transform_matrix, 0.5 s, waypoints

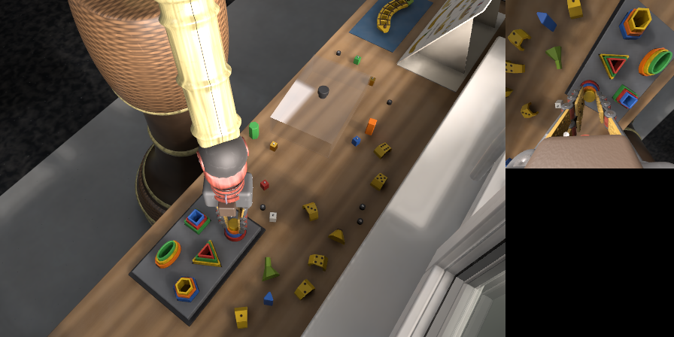R 542 -200 840, 0 0 -100, -70 -71 0, 24. Base. Camera 859 -409 1684, -39 34 -85, 68 74 -2
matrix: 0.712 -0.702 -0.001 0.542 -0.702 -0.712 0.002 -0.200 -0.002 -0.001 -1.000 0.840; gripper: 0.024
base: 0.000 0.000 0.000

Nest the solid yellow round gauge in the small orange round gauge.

gripper: 0.036
